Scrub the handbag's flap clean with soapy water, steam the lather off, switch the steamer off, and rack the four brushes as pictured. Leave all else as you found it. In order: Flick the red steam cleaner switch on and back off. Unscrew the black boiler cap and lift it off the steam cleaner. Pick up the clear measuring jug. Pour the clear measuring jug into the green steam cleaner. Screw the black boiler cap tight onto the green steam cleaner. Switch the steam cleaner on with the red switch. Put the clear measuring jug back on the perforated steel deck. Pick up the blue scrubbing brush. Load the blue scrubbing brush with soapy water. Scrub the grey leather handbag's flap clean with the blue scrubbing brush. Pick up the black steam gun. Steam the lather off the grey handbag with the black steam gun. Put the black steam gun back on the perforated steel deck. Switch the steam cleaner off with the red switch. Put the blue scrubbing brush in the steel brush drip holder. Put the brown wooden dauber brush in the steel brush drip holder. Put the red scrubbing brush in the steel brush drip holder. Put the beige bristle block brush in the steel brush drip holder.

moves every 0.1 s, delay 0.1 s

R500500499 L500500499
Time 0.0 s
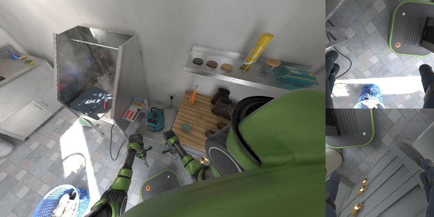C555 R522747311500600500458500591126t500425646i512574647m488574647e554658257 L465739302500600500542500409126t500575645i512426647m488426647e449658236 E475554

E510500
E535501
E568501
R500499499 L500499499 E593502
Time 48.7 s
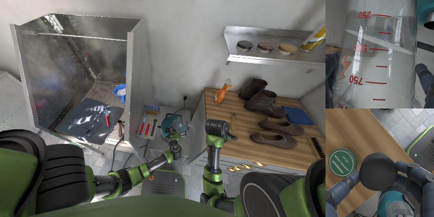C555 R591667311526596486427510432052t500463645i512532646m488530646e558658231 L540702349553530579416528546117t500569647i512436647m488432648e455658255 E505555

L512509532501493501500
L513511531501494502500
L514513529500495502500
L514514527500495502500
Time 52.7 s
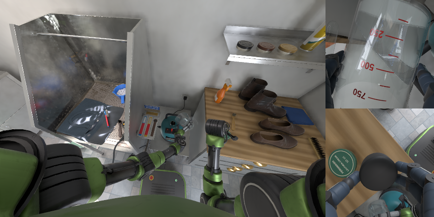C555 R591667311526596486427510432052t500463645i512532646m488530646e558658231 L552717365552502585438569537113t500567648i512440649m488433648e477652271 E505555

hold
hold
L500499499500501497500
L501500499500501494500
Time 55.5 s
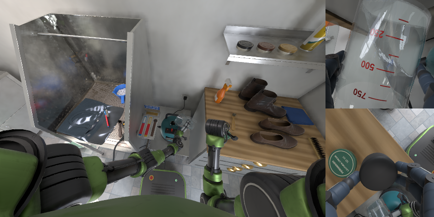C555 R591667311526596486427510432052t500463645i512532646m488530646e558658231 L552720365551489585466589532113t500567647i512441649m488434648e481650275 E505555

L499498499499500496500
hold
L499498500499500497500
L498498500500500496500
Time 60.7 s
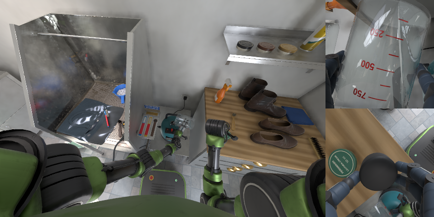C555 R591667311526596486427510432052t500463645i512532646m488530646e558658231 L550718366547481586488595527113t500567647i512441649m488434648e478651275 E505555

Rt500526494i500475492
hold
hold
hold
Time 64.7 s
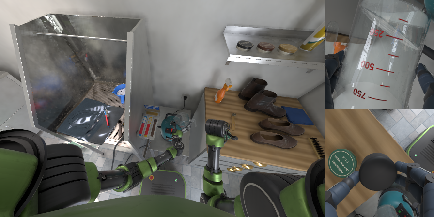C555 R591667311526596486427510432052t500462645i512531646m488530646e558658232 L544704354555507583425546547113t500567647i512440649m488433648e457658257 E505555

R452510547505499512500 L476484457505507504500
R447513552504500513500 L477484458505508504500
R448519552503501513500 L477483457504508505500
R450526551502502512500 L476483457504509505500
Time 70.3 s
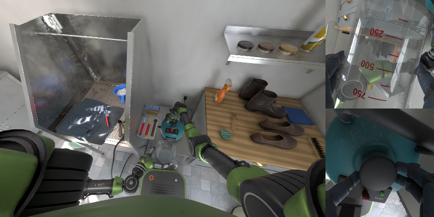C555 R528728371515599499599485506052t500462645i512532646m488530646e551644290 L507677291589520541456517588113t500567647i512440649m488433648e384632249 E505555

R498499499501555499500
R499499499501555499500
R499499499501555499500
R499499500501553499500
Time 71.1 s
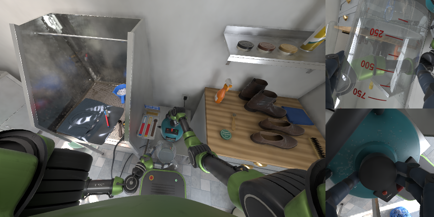C555 R527728371507599486554485417051t500462645i512531646m488530646e551649282 L507677291589520541456517588113t500567647i512440649m488433648e384632249 E505555

R500499499500504499500
hold
hold
hold
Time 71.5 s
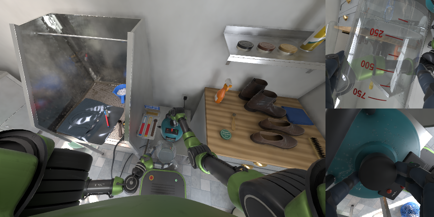C555 R527728371506599486548485414051t500462645i512531646m488530646e550649282 L507677291589520541456517588113t500567647i512440649m488433648e384632249 E505555

Rt500514498i500488497m500489497
Rt500501500i500499500m500499500
Rt500499500i500501500m500501500
Rt500498500i500503500m500503500
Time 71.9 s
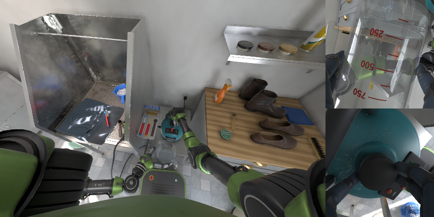C555 R527728371506599486548485414054t500460645i512532646m488531646e550649282 L507677291589520541456517588113t500567647i512440649m488433648e384632249 E505555

R500499499501499499500t500497500i500503500m500503500
Rt500495500i500507500m500509500
hold
Rt500499500
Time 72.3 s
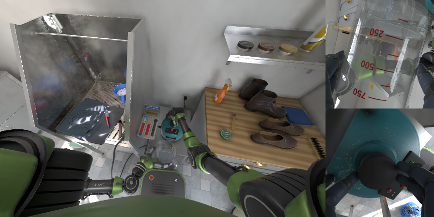C555 R527728371507599486548485414063t500457645i512537646m488536646e551649281 L507677291589520541456517588113t500567647i512440649m488433648e384632249 E505555

Rt500502500
hold
R501499500500495500500
R503499501500487500500
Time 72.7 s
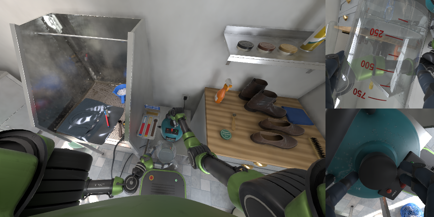C555 R527728371507599487549485414066t500457645i512540646m488540646e550649281 L507677291589520541456517588113t500567647i512440649m488433648e384632249 E505555

R503498501500474500500
R503499500500461500500
R501498500500451500500
R501499500500446500500
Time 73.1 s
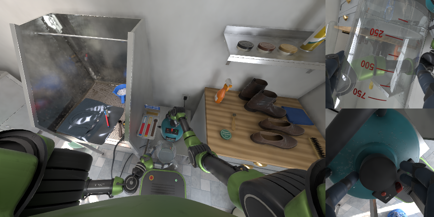C555 R528728371513599490578484439066t500458645i512540646m488540646e551648284 L507677291589520541456517588113t500567647i512440649m488433648e384632249 E505555

R500499499500444500500
R500499499500444501500
R500499499500444501500
R500499499500444501500
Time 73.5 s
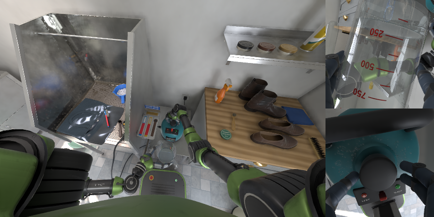C555 R528728371516599498598484490066t500458645i512540646m488540646e551645290 L507677291589520541456517588113t500567647i512440649m488433648e384632249 E505555

R500499499500443501500
R501498499500443500500
R501499499500444500500
R501499498500444500500
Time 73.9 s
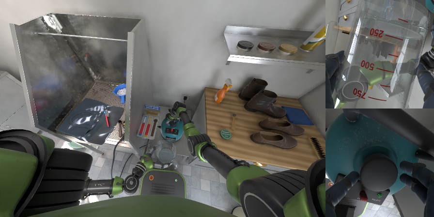C555 R528728371514599508584484552066t500458645i512540646m488540646e550640296 L507677291589520541456517588113t500567647i512440649m488433648e384632249 E505555

R500499498500449500500
R500499498499457500500
R500499498499470500500
hold
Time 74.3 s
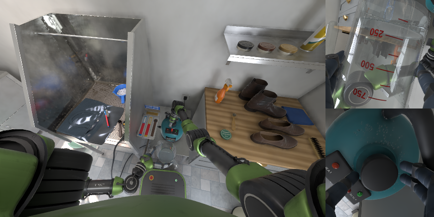C555 R528728371507599514544484589066t500458645i512540646m488540646e547636301 L507677291589520541456517588113t500567647i512440649m488433648e384632249 E505555

hold
hold
hold
hold
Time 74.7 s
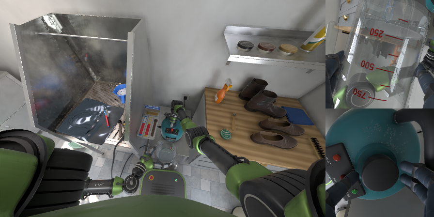C555 R528728371506599514535485592066t500458645i512540646m488540646e547636302 L507677291589520541456517588113t500567647i512440649m488433648e384632249 E505555

hold
R501498500
hold
hold
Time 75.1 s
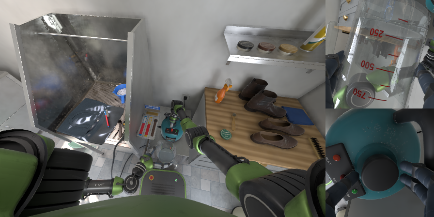C555 R528728371506599514535485592066t500458645i512540646m488540646e547636302 L507677291589520541456517588113t500567647i512440649m488433648e384632249 E505555

hold
Rt500504500i500496500m500496500 Lt500478504
Rt500505500i500495500m500495500
Rt500505500
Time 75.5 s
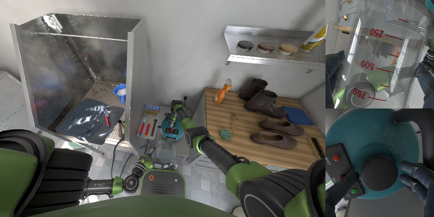C555 R528728371506599514535485592061t500460645i512538646m488538646e547636302 L507677291589520541456517588113t500567647i512440649m488433648e384632249 E505555

Rt500505500i500495500m500495500
Rt500500501i500495500m500495500
Rt500499500
Rt500506499
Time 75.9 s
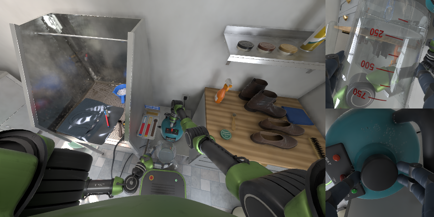C555 R528728372506599514535484592056t500462646i512534646m488534646e547636302 L507677291589520541456517588113t500567647i512440649m488433648e384632249 E505555

Rt500520496i500488498m500489498
Rt500530491i500480495m500480495
Rt500532490i500476494m500476494
R501499499501501500500t500532489i500474493m500474493
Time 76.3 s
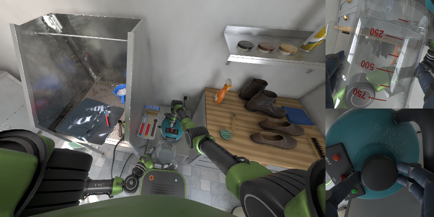C555 R528728371506599514535485592052t500465645i512534646m488534646e547636302 L507677291589520541456517588113t500567647i512440649m488433648e384632249 E505555

R501499500500508500500
R501499500500518500500
R501499500500532500500
R500499500501544500500
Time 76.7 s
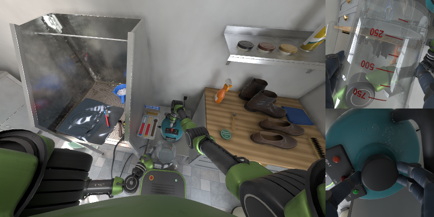C555 R528728371508599513546485588051t500465645i512533646m488533646e548637301 L507677291589520541456517588113t500567647i512440649m488433648e384632249 E505555

R500499500501551501500
R501499500501554501500
R501499500500555501500
R501499500500556500500
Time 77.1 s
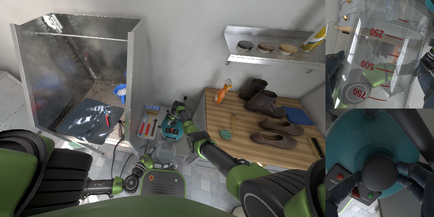C555 R528728371514599507589484543051t500465645i512533646m488533646e550641295 L507677291589520541456517588113t500567647i512440649m488433648e384632249 E505555

R501498500500556500500
R502498500501554500500
R502498500501546500500
R502498500501537500500
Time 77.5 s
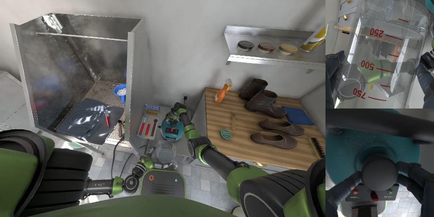C555 R528728371516599498598484491051t500465645i512533646m488533646e551645289 L507677291589520541456517588113t500567647i512440649m488433648e385632249 E505555

R502498499501528500500
R502498499501522500500
R502498499501522500500
R502498499501524500500
